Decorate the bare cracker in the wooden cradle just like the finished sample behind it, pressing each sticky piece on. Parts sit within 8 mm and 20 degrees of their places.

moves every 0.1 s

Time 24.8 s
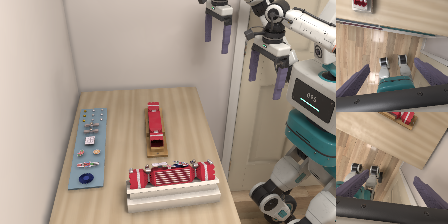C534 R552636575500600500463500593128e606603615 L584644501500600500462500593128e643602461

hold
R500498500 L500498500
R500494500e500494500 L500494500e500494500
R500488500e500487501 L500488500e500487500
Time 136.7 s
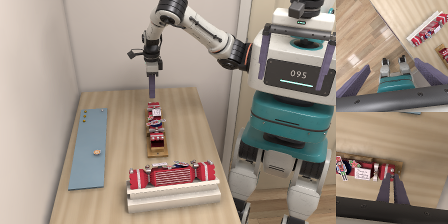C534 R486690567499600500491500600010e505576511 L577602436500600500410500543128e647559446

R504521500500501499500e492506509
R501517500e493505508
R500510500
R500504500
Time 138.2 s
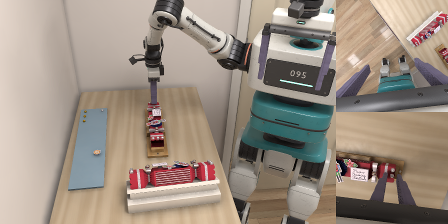C534 R487694567500600500492500600026e503577512 L577602436500600500410500543128e647559446

R476479503
R459492505500499500500
R445506506
R438514506500499500500e476526516
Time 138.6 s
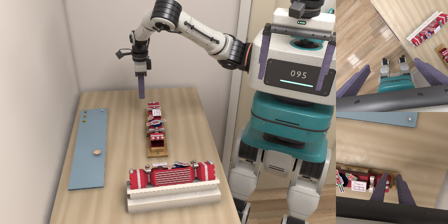C534 R470690569500600500491500600026e499582512 L577602436500600500410500543128e648559446

R438514506e477528520
R442512505e479529521
R446512505500499501500e482529521
R453512505e485527521
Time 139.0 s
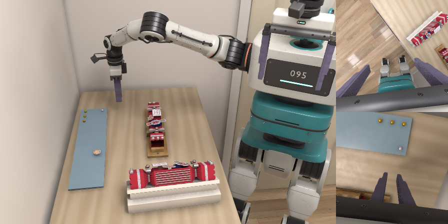C534 R445695571501600500489500599026e490595521 L577602436500600500410500543128e648559446

R460513504e488525521
R468513503
R474512502500499502500
R481510502
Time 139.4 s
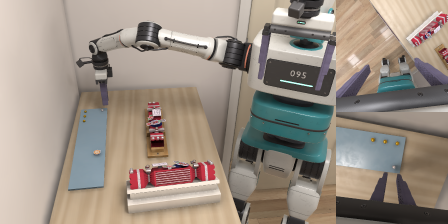C534 R431701573501600501489500599026e485606529 L577602436500600500410500543128e648559446

R488507501
R494503501
hold
hold
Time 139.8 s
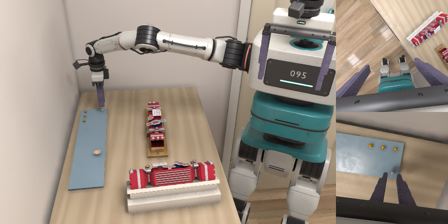C534 R427703573500600500488500599026e484609531 L577602436500600500410500543128e647559446

hold
R499506500
R500512500
R500516500
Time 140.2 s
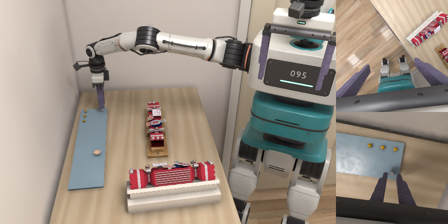C534 R427705573500600501488499599026e484610532 L577602436500600500410500543128e647560446

R500517500
R500514501
R500510500
R500505499
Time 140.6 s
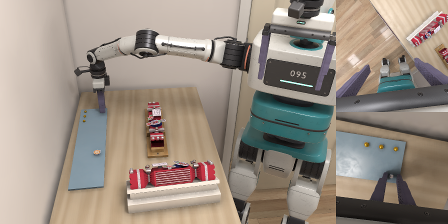C534 R427711573500600500488500599026e484613533 L577602436500600500410500543128e647559446

hold
hold
R500500500500500500474
hold
hold
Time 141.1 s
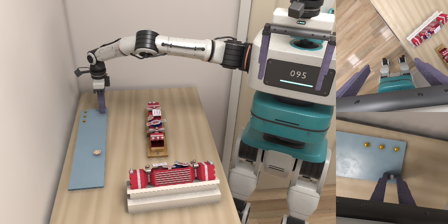C534 R427711573500600500488500599022e484614533 L577602436500600500410500543128e647559446

hold
R500500501500500500500
hold
hold
hold
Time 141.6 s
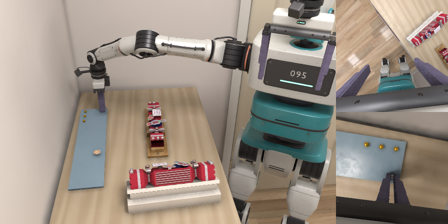C534 R427711573500600500488500599010e484614533 L577602436500600500410500543128e647560446

R500492500
R500482500
R504469499e504479494
R513462499
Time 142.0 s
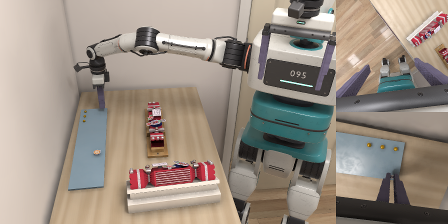C534 R428704573499600500488500599010e484609531 L577602436500600500410500543128e647559446

R531465497
R548472496500501499500
R559481495e520462472
R564489494e522465476
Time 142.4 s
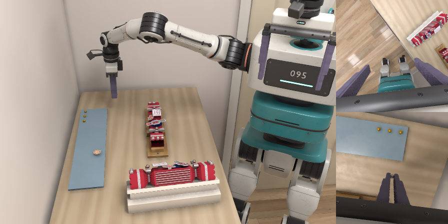C534 R446691572499600500489500599010e491592520 L577602436500600500410500543128e647560446

R566494494e522470479
R565494495500501498500e522473482
R562494495e521477486
R558496495500501499500e519480489
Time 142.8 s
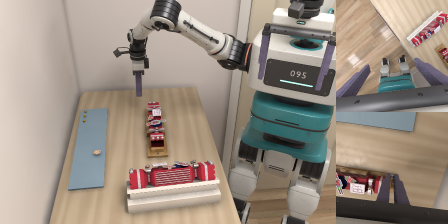C534 R474688569499600500490500600010e501579512 L577602436500600500410500543128e647560446

R549501496e514485494
R539508497e508491500
R524517498500500498500e499498506
R510522499e492504510
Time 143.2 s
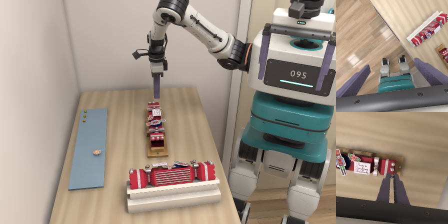C534 R490691567499600500491500600010e505575512 L577602436500600500410500543128e647560446

R502521500e491506510
R499515500e493505508
R500507500e497502504
R500502500e499500501
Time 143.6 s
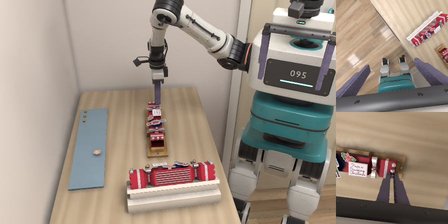C534 R491698567500600500491500600010e502577516 L577602436500600500410500543128e647559446

Re500499500
hold
R500500500500500500510
hold
hold
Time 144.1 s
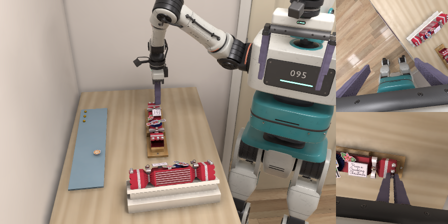C534 R491698567500600500491500600010e502577516 L577602436500600500410500543128e647559446

hold
hold
hold
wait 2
R498494500
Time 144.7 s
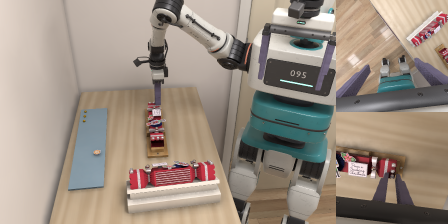C534 R491698567500600500491500600020e502577516 L577602436500600500410500543128e647559446

R496489500500500500480
R497492501
hold
hold
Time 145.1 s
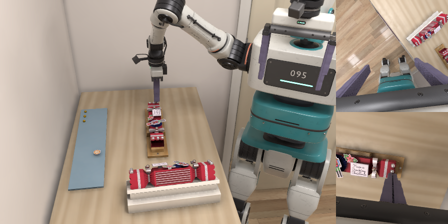C534 R490695567500600500491500600000e503576514 L577602436500600500410500543128e647559446

hold
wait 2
R500503500
R500505500
R500505500
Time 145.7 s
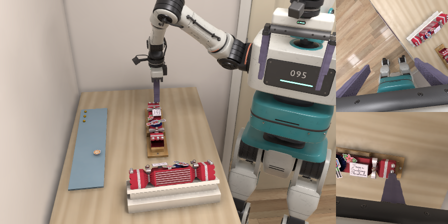C534 R490696567500600500491500600000e503577515 L577602436500600500410500543128e647559446

R500503500
hold
hold
R500500500
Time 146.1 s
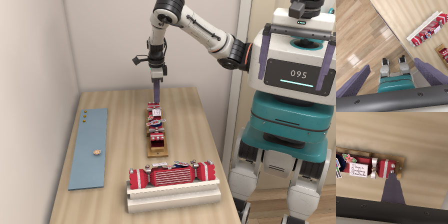C534 R490696567500600500491500600000e503577515 L577602436500600500410500543128e648559446

R499497499
R493497499
R487498498
R490502498
